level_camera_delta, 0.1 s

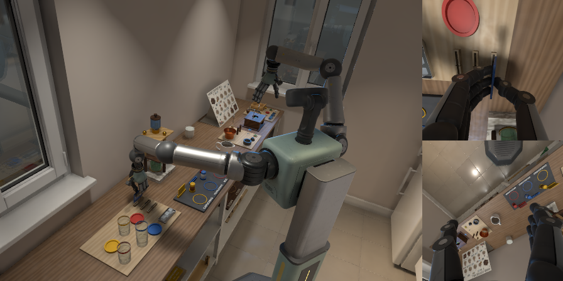R 368 636 1563, 0 100 0, -87 0 -50, 126, tips 0 -75 145, 23 74 147, 0 74 147, -23 74 147. L -296 1109 1248, 0 100 0, -90 0 45, 0, tips 0 9 144, 23 -6 147, 0 -7 146, -23 -7 147. Base. Camera 1198, 5 52 85, 100 -9 0

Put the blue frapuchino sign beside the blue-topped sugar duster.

R500500500 L500494500500500500500t500477487i500514493m500512495r500513494 B500500500
